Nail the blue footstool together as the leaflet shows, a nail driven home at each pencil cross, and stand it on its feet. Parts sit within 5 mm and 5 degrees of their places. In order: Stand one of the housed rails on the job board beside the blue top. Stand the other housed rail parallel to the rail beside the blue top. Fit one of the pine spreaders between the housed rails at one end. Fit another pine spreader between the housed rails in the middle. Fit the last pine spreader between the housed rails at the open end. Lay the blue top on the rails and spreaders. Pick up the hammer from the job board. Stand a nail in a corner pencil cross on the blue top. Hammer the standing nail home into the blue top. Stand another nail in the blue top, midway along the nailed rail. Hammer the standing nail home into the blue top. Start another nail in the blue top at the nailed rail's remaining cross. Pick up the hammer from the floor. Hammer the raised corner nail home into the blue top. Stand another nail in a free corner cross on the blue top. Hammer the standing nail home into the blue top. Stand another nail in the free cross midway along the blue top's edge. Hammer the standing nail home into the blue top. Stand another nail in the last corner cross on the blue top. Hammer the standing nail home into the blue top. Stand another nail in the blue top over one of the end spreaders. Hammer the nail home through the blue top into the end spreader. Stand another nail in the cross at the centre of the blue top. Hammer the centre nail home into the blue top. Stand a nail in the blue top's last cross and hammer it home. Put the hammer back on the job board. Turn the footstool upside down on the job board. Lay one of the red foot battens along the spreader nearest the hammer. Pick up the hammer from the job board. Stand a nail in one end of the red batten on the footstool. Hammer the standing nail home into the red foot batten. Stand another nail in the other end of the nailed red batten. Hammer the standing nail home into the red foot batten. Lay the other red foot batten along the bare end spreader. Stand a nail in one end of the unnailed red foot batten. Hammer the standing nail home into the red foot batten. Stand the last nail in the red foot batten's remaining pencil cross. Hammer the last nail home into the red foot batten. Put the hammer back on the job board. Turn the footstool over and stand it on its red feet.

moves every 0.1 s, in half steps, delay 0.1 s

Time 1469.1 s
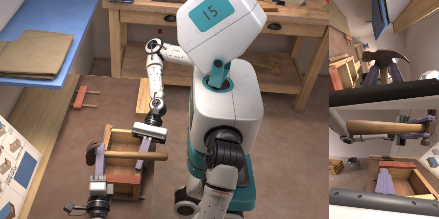C542 R492758454475532408403499526000e506717588 L461734448491486599493401486030e539751364

L497548503492500488500
L508358479527498540500
L505332477536500541500
L506444492508500512500
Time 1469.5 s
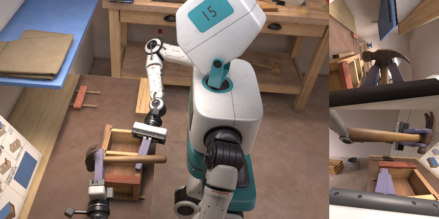C542 R492758453475532408403499526000e506717588 L461722447493476597503403477030e538753366

L493632517472500465500e511484482
L485730526454500441500e508480479
L499548503492500488500
L510358480527498540500
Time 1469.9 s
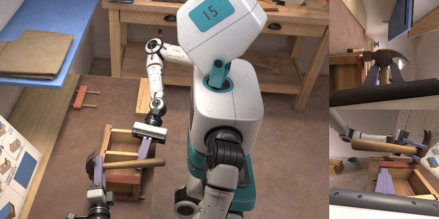C542 R492758453475532408403499526000e506717587 L461742449490492599486401491030e540751364

L506332479535500544500
L506444494509500514500
L493632517472500465500e509484482
L485730526453500439500e505480477
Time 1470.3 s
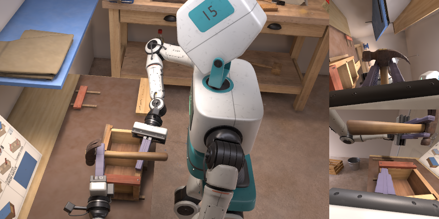C542 R492758454475532408403499526000e506717588 L461734448491487599493401486030e539752364

L496548501492500488500e503496495
L509364481523498539500e495506506
L507374483510500537500e491484486
L510492497468500510500
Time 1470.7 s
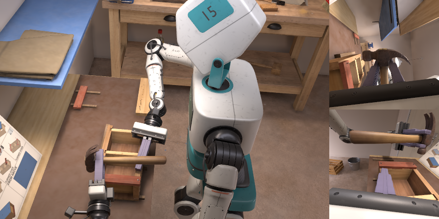C542 R492758453475532408403499526000e506717588 L461726447492485598502401485030e539750363

L504540501467500496500
L497516499
L497500499498500501500
hold
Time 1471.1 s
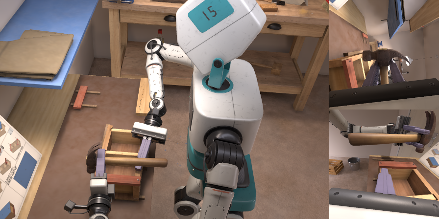C542 R492758453475532408403499526000e506717588 L462732447492500600500400500030e538745359

L506494494501500508500
L538480463497500549500
L569466432493500590500
L571466431491500610500
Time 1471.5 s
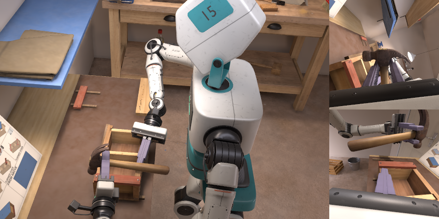C542 R492758453475532408403499526000e506717588 L470728439491500600535406503030e547745357

L557474448492502614500
L544480459492502614500
L535482466492502606500e511538536
L521488481495502564500
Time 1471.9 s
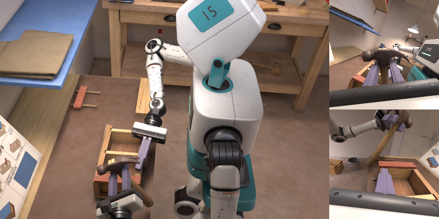C542 R492758453475532408403499526000e506717588 L480723429491500600593464508030e554754365

L506496494499500523511
hold
hold
hold
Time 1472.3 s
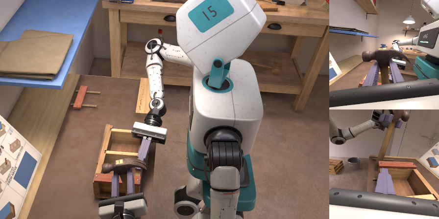C542 R492758453475532408403499526000e506717588 L481723429492500600596473508040e555755366

hold
hold
L500500500500500500460
L498500501500500500460
L498498501500500500460
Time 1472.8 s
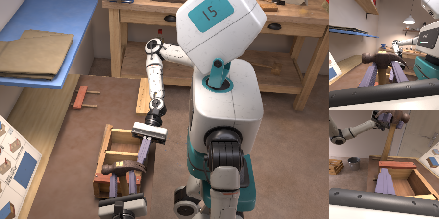C542 R492758453475532408403499526000e506717588 L481723429491500600596473508036e555755366

L500498500500500500463
L496500501501500491500
L484506516506500452500
L470512531509500409500
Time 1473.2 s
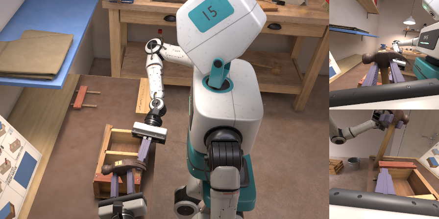C542 R492758453475532408403499526000e506717588 L480723430491499600591459508032e554754364

L458516539509502390500e478454459
L451520545509500388500e463452462
L433528561508500386500
L424534572508498394500
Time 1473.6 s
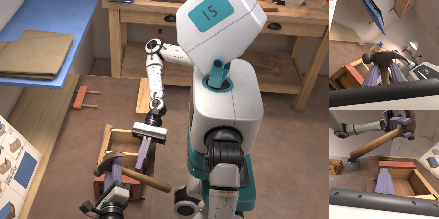C542 R492758453475532408403499526000e506717587 L469728441493500600529404502032e545745357

L446522549505498436500
L480506517501498477500
L498498501
hold
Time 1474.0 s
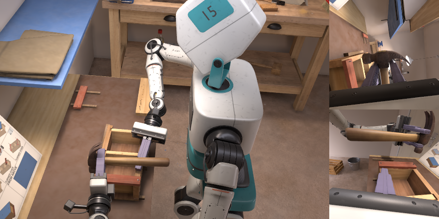C542 R492758453475532408403499526000e506717587 L462732447491500600500400500032e539744358

L498490501507500502500
L495454497533502511500
L493424492554502518500
L494444494542502514500e493554557
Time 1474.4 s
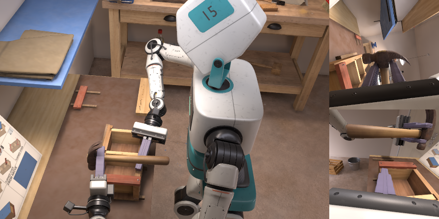C542 R492758453475532408403499526000e506717588 L461723446493478597507403479032e538752365

L496502501512500498500e501526529
L489630518474500464500
L486738530451500438500
L496584508485500478500
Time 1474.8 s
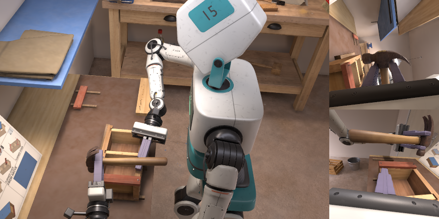C542 R492758453475532408403499526000e506717587 L459743449490487599488402486036e539755368

L509370482524498536500
L509334481535500545500
L507408489515502522500
L495598512479502473500e512486479
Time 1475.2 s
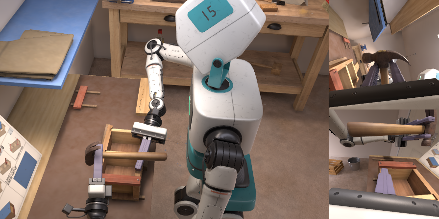C542 R492758454475532408403499526000e506717588 L461722446494472596508404473032e537757371

L484738528450500436500e518478469
L495600510481498474500e512494490
L509370482525498538500e493510513
L510332478535500545500e485514519
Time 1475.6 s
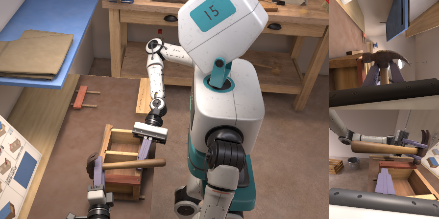C542 R492758453475531408403499526000e506717587 L460733448491480598499402480032e539756369

L507408487515500522500
L497598511479502473500
L486738528452500435500e517484476
L495598510483500474500e510494491
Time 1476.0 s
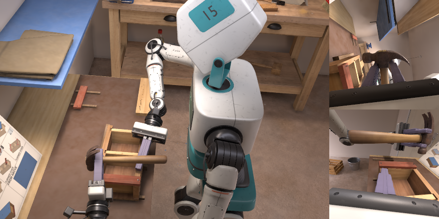C542 R492758453475532408403499526000e506717587 L459743449490488599487402487036e539755368

L507368483525498538500e492508513
L508332479535500545500e485514517
L508408487515500522500e487502506
L495598512479500473500e514492485
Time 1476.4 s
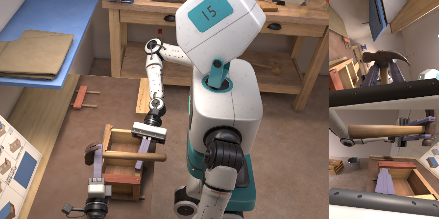C542 R492758454475532408403499526000e506717588 L461722446494473596508404473032e538756370

L483736526451500438500e516484476
L494598508482500476500e508494493
L509368482525498538500e493508513
L510332478535500545500e487514519
